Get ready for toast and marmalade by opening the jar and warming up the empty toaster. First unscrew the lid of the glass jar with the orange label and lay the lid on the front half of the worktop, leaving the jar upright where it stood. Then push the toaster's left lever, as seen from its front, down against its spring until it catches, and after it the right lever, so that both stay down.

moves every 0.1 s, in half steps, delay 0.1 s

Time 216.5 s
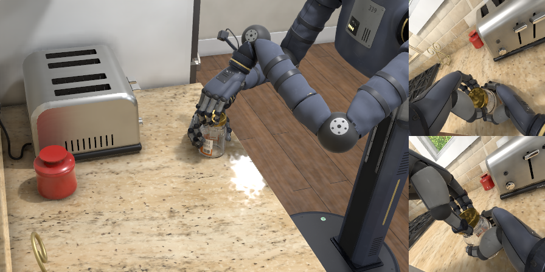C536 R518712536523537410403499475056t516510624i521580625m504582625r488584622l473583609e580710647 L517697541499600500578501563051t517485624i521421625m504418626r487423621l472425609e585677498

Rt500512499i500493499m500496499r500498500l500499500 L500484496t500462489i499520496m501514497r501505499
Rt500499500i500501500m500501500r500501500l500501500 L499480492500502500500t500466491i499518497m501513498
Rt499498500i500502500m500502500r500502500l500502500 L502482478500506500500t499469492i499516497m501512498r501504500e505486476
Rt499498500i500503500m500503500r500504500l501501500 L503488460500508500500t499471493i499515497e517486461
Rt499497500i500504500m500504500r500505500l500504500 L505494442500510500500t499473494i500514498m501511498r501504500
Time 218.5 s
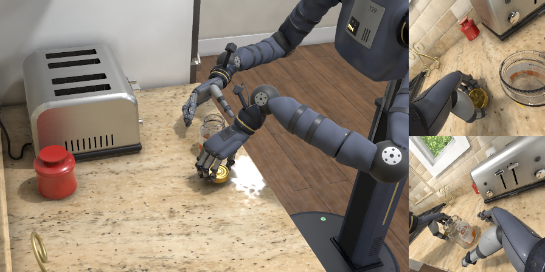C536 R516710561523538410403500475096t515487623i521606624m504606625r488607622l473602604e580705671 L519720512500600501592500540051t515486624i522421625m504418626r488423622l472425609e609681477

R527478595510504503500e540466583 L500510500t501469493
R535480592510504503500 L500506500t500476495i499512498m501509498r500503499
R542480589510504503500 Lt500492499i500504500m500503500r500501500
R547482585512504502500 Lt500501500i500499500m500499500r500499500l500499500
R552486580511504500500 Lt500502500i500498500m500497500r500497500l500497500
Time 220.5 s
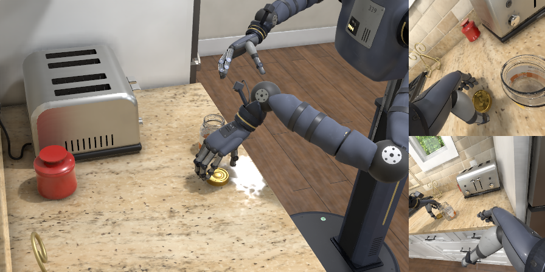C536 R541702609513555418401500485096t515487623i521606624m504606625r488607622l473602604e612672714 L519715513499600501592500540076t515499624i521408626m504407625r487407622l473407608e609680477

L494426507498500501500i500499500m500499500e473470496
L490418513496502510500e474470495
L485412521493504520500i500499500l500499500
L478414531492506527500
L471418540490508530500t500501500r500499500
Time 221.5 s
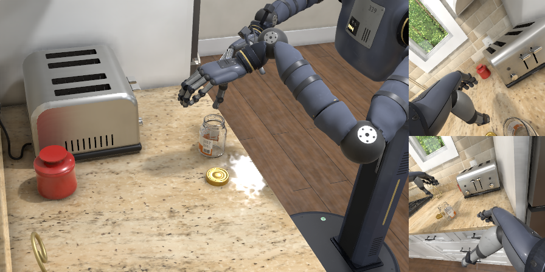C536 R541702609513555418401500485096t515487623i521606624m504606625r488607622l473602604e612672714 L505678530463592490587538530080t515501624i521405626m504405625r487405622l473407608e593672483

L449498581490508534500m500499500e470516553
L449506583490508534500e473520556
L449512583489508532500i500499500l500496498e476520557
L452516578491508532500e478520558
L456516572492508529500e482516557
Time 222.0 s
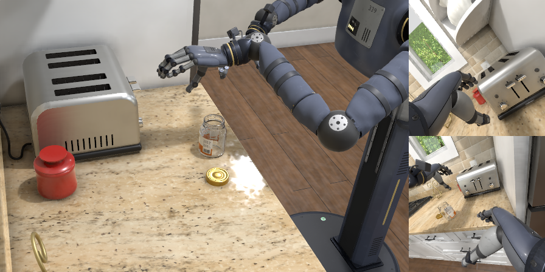C536 R541702609513555418401500485096t515487623i521606624m504606625r488607622l473602604e612672714 L490677551437576485574565519082t515502624i521405626m504405625r487404622l473407608e584675498

R500500500 L465518562493506525500e484512552
L469516551494504517500t500501500r500499500
L475512540497504510500
L482506529
L491504515
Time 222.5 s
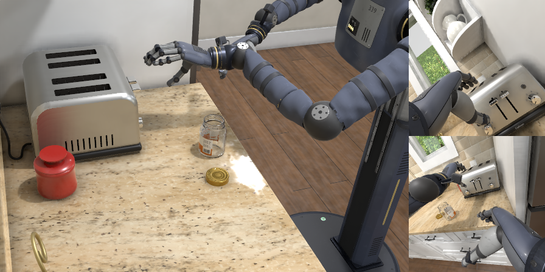C536 R541702610513555418401500485096t515487623i521606624m504606625r488607622l473602604e612672714 L479680567423562485561579511083t515502624i521404626m504404625r487404622l473407608e579678512

hold
L502500499
hold
hold
Lt517490502i501492498m500496500
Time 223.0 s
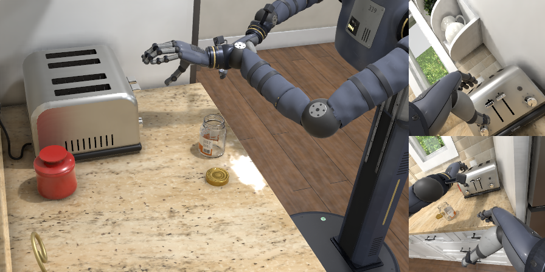C536 R541702609513555418401500485096t515487623i521606624m504606625r488607622l473602604e612672714 L478681569423562485561579511083t515503624i521404626m504404625r487404622l473407608e579678514

Lt544467496i502480493m500484499r500491498l498496498
Lt557440479i504462480m500460491r499480495l494487494
Lt540421460i505463476m500453482r497462484l490479487
Lt504424454r496467484l489476482
Lt483450468m501484488r497478486l492481483
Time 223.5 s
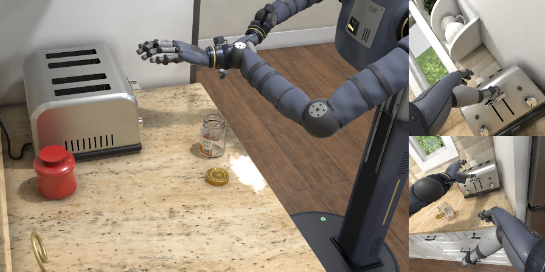C536 R541702610513555418401500485096t515487623i521606624m504606625r488607622l473602604e612672714 L478681569423562485561579511065t576448607i525369609m504367618r486383617l468397603e579678514

Lt479476486i500496496m501492493r498490491l496491492
Lt490496500i496508508m500503502
Lt496511508i491538525m499541519r500520513l500506505
Lt491526513i491571528m500589507r504572514l505540515
Lt479539509i495582515m502595470r507597481l513573497
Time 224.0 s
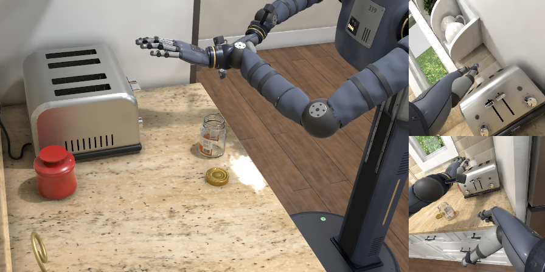C536 R541702610513555418401500485096t515487623i521606624m504606625r488607622l473602604e612672714 L478681569423562485561579511021t557401579i522370610m504361614r483362604l461382591e579678514

Lt467546496i499555502m503563451r507576454l515571467
Lt476532493i501526497m502522461r504532452l506541456
Lt484519493i500505499l503510471
Lt494504496i500503499r500500492l504499490
L497500499t497503499i500504499l501499497
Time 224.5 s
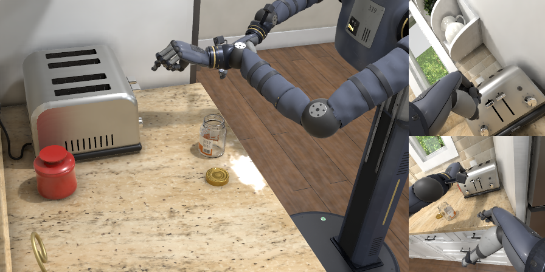C536 R541702610513555418401500485096t515487623i521606624m504606625r488607622l473602604e612672714 L478681569423562485561579511000t524453582i517448626m506456576r490460569l476462563e579678514

L487504494i500504499m500500499
L474510489t499502500
L456520483
L447528480
L456534483e491492515
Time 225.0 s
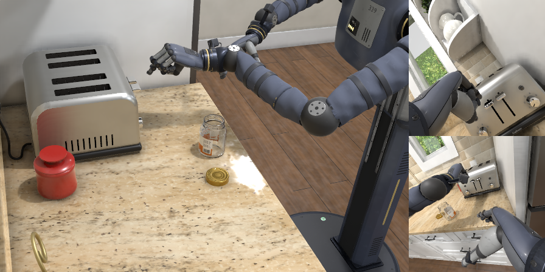C536 R541702610513555418401500485096t515487623i521606624m504606625r488607622l473602604e612672714 L473683567423562485561579511000t521455580i517452625m506457574r490460567l477461560e578677515

L474536489e496498510
L490540496e502508510
L499544498e505514513
L502546499e506512510
L500548500e501504508
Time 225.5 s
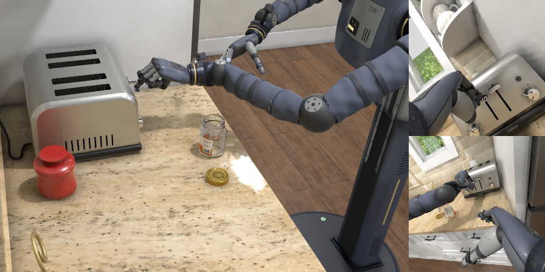C536 R541702610513555418401500485096t515487623i521606624m504606625r488607622l473602604e612672714 L466693565423562485561579511000t521455580i517452625m506457574r490460567l477461560e577678519

L500548500e494498507
L500544500e492494507
L500536500i500502499e494494507
L500526500e494494507
hold
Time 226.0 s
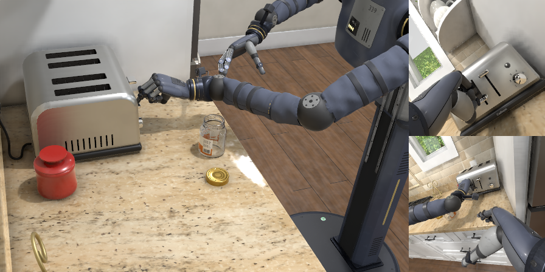C536 R541702609513555418401500485096t515487623i521606624m504606625r488607622l473602604e612672714 L466705565423561485560579511000t521455580i517452625m506457574r490460567l477461560e577678521

hold
Li500501500
hold
L499500498i500500501
hold
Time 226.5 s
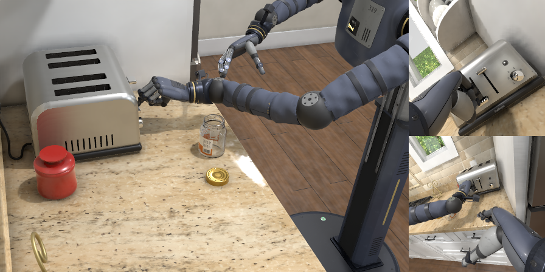C536 R541702610513555418401500485096t515487623i521606624m504606625r488607622l473602604e612672714 L466706565423562485561579511000t521455580i517453624m506457574r490460567l477461560e576677521

L502492499
L507474501
L508448503
L508424503
L501418513e484470487
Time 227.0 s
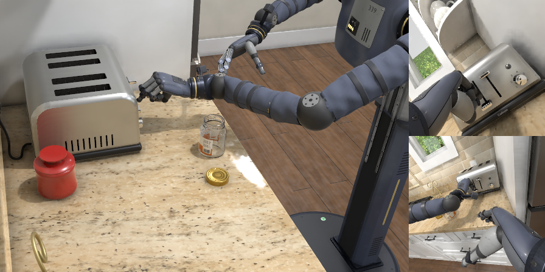C536 R541702610513555418401500485096t515487623i521606624m504606625r488607622l473602604e612672714 L467701565423562485561579511000t521456580i517453624m506457574r490460567l477461560e576676518

L491434525e476464510
L481458538e472462531
L475486545e474468547
L478508537e485486547
L489524522e496504534
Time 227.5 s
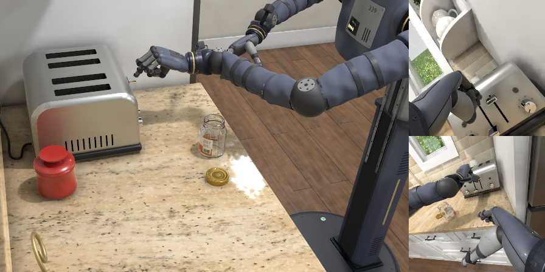C536 R541702610513555418401500485096t515487623i521606624m504606625r488607622l473602604e612672714 L464687572423562485561579511000t521456580i517453624m506457574r490460567l477461560e571667522

L498536505e503512518
L500540500
L501544497i500499500
L500544500
L500544500
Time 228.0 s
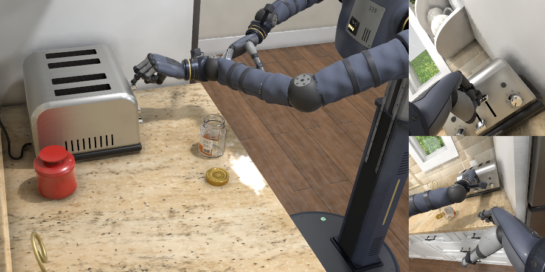C536 R541702609513555418401500485096t515487623i521606624m504606625r488607622l473602604e612672714 L463695575423562485560579511000t521456580i517453624m506457574r490460567l477461560e571670528

L500544500i499498501
L500538500i499499501
L500528500i499497501
L499518498i500499500
hold
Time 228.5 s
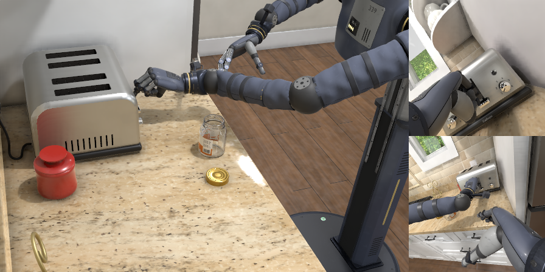C536 R541702610513555418401500485096t515487623i521606624m504606625r488607622l473602604e612672714 L463705575423562485561579511000t521456580i517452625m506457574r490460567l477461560e573674533

Li500501500
Li500501500
hold
L503492501i500501500
L508482503
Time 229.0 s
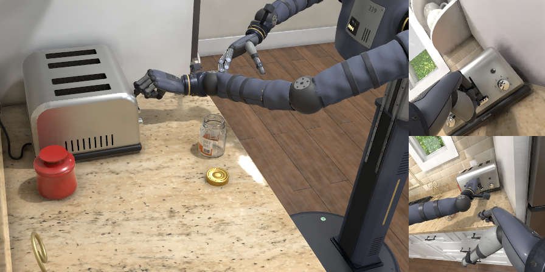C536 R541702610513555418401500485096t515487623i521606624m504606625r488607622l473602604e612672714 L463706575423562485561579511000t521456580i517452625m506457574r490460567l477461560e573674533

L517466504503498501500
L529448503
L543430504500500500500
L553418504
L560414504e501486450
